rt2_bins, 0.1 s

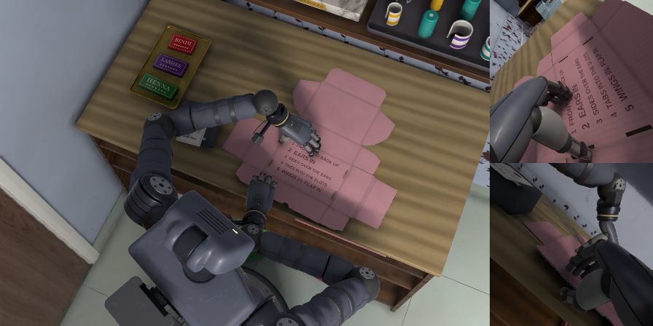R 344 155 29, 35 27 -90, 71 55 44, 27, tips 14 28 124, 21 70 125, 4 70 126, -12 70 122, -28 72 110. L 529 179 15, 2 -1 -100, -40 91 -2, 90, tips 14 7 124, 21 -97 126, 4 -98 124, -12 -99 122, -27 -98 106. Base. Camera -53 -334 1749, 23 31 -92, 74 -67 -4

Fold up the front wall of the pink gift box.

0 128 128 128 128 128 128 172 128 128 128 128 128 128 128 128 128 128 128 128 128 128 128 128 128 128 128 128 128 57 128 128 128 128 128 128 128 128 128 128 128 128 128 128 128 128 128 128
